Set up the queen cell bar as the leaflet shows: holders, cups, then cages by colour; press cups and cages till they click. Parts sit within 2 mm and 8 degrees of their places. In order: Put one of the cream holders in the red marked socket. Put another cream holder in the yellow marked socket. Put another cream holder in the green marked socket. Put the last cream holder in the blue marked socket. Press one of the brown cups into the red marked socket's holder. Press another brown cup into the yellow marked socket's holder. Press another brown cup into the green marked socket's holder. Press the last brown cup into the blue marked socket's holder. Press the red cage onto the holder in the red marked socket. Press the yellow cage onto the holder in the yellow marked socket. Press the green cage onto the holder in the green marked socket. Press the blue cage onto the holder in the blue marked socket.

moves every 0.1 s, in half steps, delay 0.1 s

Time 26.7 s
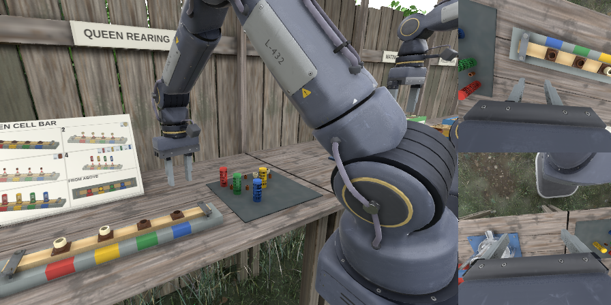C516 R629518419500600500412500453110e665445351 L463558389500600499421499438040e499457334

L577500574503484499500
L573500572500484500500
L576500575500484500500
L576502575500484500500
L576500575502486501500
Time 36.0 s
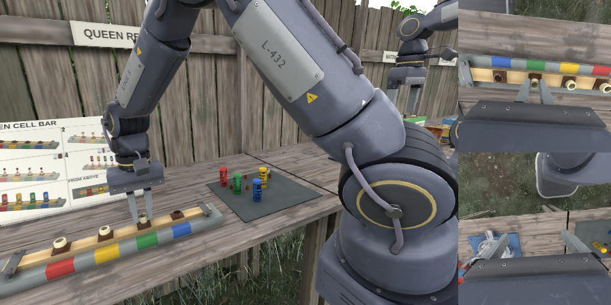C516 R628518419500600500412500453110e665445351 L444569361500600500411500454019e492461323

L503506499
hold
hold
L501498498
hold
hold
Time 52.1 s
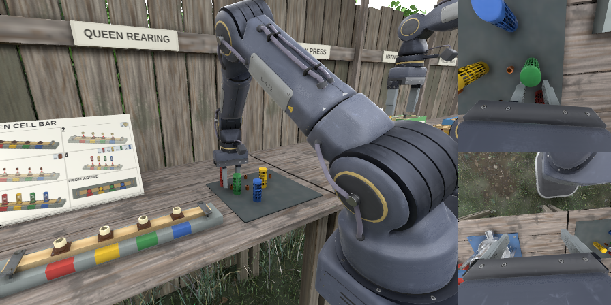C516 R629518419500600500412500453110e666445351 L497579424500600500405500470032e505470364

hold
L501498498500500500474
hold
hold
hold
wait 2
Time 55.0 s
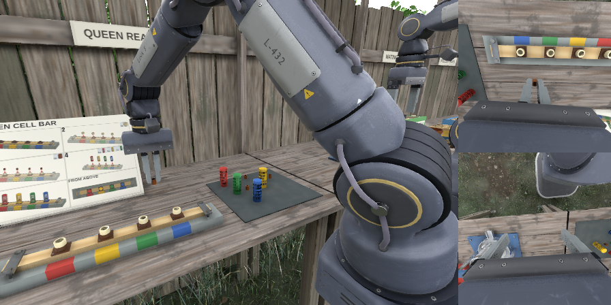C516 R629518419500600500412500453110e666445351 L444552376500600500409500459011e495459328

L423498426499494502500
L421498426
L422500424500496500500
L421506426
L424514429499498502500
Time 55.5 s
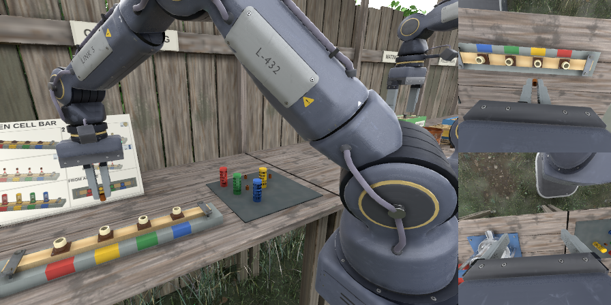C516 R628518419500600500412500453110e665445351 L423552357501600500411500455011e487465324

L441530443499498502500
L461540460
L480540479
L494528492
L501518498
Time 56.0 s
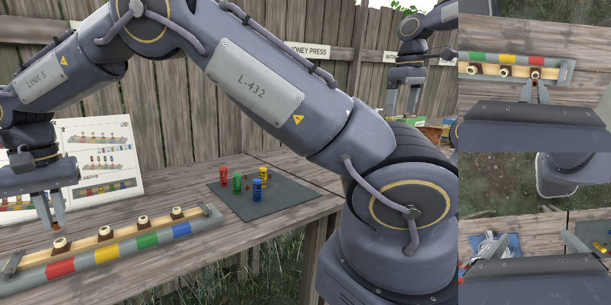C516 R628518419500600500412500453110e665445351 L408561343501600500411500454011e478475322

L503510499
L503506499
L503502499
hold
hold
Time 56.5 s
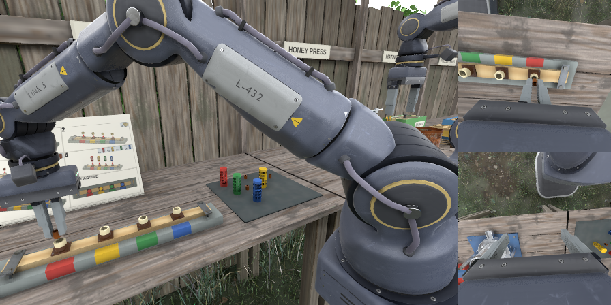C516 R628518419500600500412500453110e665445351 L408564343500600499411500454011e478477322

L504502499
L506508500
L504510499
L503508499
L503506499
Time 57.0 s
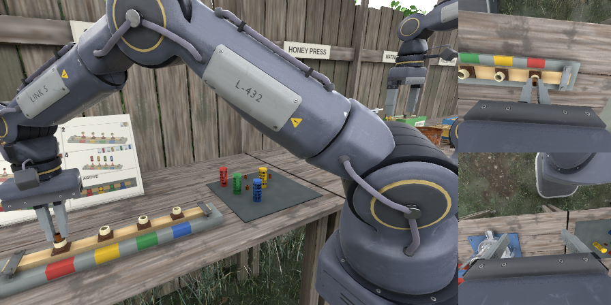C516 R628518419500600500412500453110e665445351 L408566343500600499411500454011e477477322

L503506499
L503506499
L503510499
L503514499
L502516501
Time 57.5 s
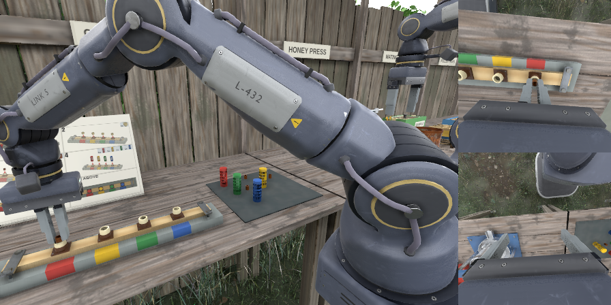C516 R629518419500600500412500453110e665445351 L408567343500600499411500454011e477478323

hold
hold
L502508501
L502500501501500498510
L502498501
L502498501502500501500
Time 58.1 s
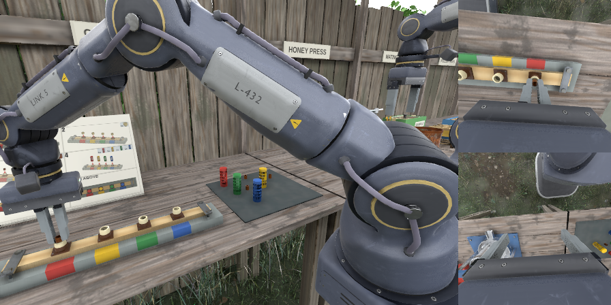C516 R628518419500600500412500453110e665445351 L408568343501600499411500454013e477478323

hold
L503494497500500500511
L503478499500500500500
L508460502
L524444516500502500500
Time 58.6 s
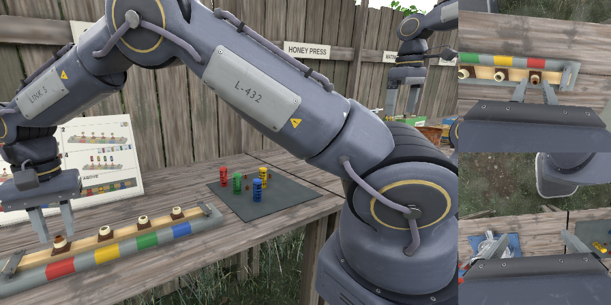C516 R628518419500600500412500453110e665445351 L408565343500600500411500454032e477477322

L544440531500504500500e533454494
L565452546500508500500
L580472558500512500500
L587486562500516500500
L590492565500520500500
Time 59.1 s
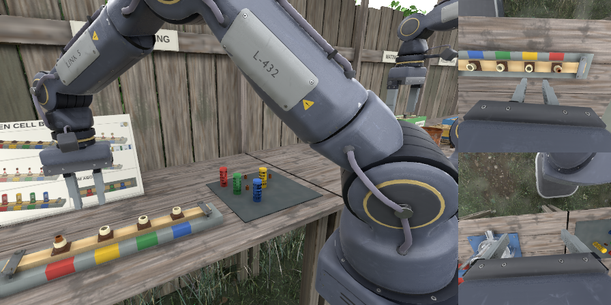C516 R628518419500600500412500453110e665445351 L424554355500600500408500461032e486465322

L587494562500522500500
L586494564500522500500
L588494565500524500500
L588494565501528498500
L588494565501528498500
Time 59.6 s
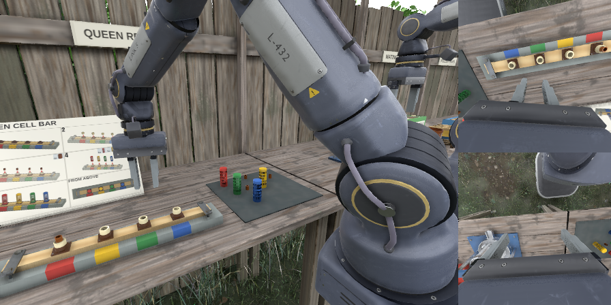C516 R628518419500600500412500453110e665445351 L447553373500600500402500482032e496457324

L586496564500528500500
L587496562500530500500
L588494565501530498500
L588494565501530498500
L588496565500528500500
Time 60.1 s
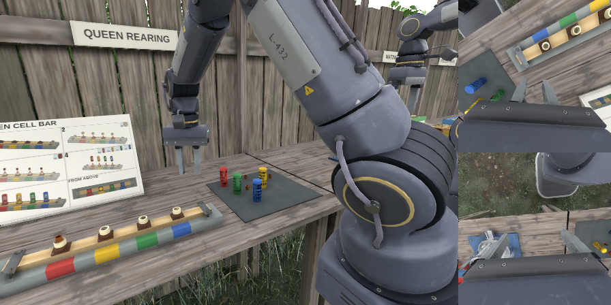C516 R629518419500600500412500453110e665445351 L471551391500600500400500509032e501455329

L585496561500526500500
L586494564500526500500
L585494561502524501500
L588498565503522499500
L586508564501520498500
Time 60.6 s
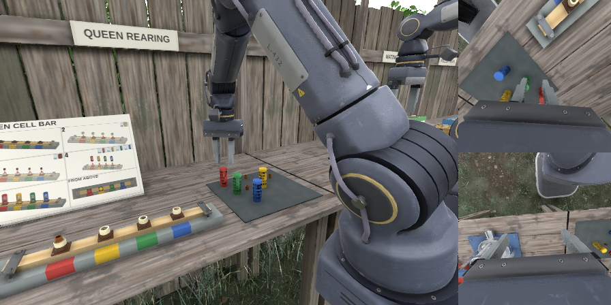C516 R629518419500600500412500453110e665445351 L494551408500600500406500533032e504455338

L578524557500518500500
L563550546500514500500
L543572529500510500500
L521576513
L506562502503502499500
